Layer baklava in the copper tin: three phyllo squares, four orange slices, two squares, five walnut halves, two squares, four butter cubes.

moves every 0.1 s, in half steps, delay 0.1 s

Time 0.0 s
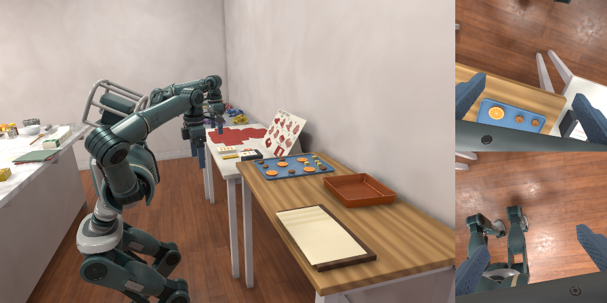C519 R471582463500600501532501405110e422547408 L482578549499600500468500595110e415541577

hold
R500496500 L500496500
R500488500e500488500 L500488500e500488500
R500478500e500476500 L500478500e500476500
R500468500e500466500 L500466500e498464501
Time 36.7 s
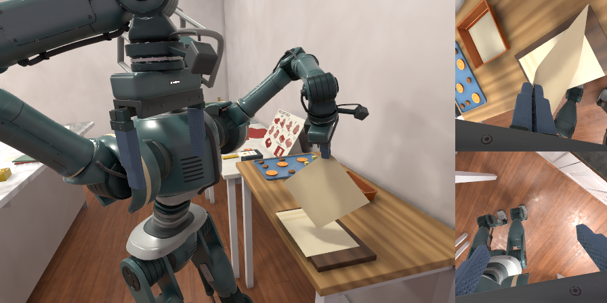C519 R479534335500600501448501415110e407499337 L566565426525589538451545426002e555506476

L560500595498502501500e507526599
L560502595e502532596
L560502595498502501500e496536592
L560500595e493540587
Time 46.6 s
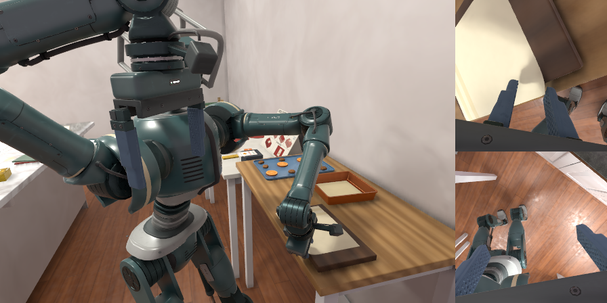C519 R479534335500600501448501415110e407499337 L550630407529584546454554430034e563548441

L500500500500500500495
hold
L500500500500500500495
hold
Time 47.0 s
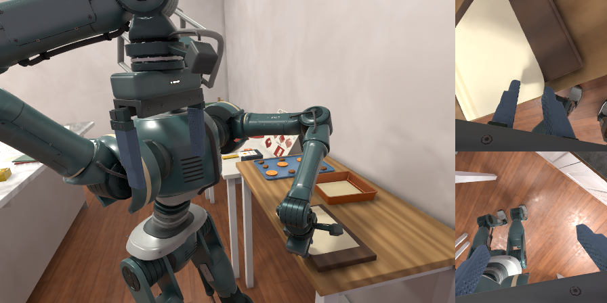C519 R479534335500600501448501415110e407499337 L550630407529584546454554430025e563548441

L500500500500500500495
hold
L500500500500500500495
hold
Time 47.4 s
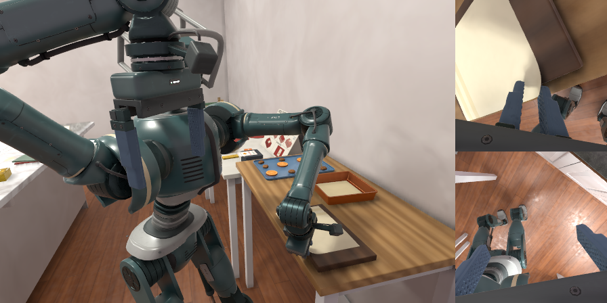C519 R479534335500600501448501415110e407499337 L550630407529584546454554430015e563548441

L500500500500500500496
hold
L500500500500500500497
hold
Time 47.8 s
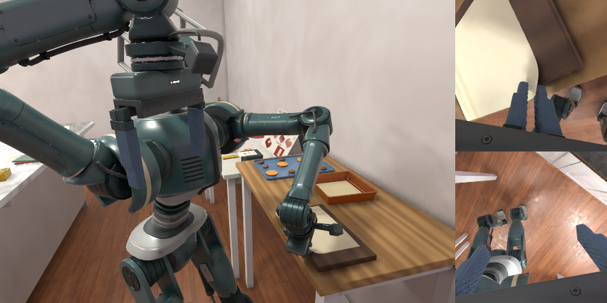C519 R479534335500600501448501415110e407499337 L550630407529584546454554430006e563548441

L500500500500500500497
hold
hold
hold
L509472511
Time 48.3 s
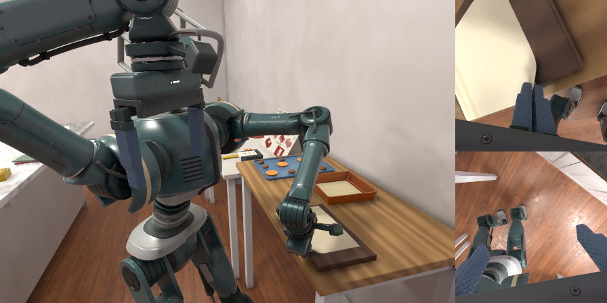C519 R479534335500600501448501415110e407499337 L550630407529584546454554430002e563548441

L516442523500500500505
L520424532
L522422534
L521418529
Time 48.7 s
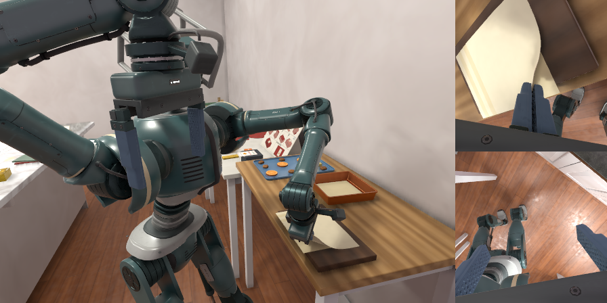C519 R479534335500600501448501415110e407499337 L553620411530584545454554429002e565541448

L518416526
L515408522498498501500e496442547
L510400515497500502500e482422542
L505394506495500504500e473420537
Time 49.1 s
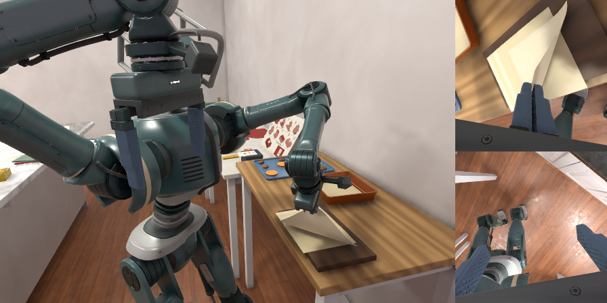C519 R479534335500600501448501414110e407499337 L557601417529585545454553429002e566529458

L503392500495500504500e465422533
L507392505495500504500e466430537
L512396516495500504500e463434547
L528418542495500504500e478456569
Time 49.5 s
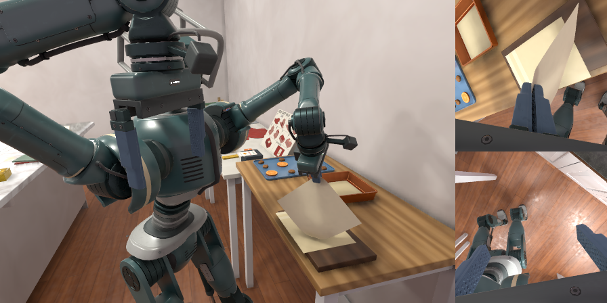C519 R479534335500600501448501415110e407499337 L558578418527587541452549427002e559512467

L545444567495500504500e494486589
L558472584497502502500e507510599
L562492591498502501500e507522599
L562500591498502501500
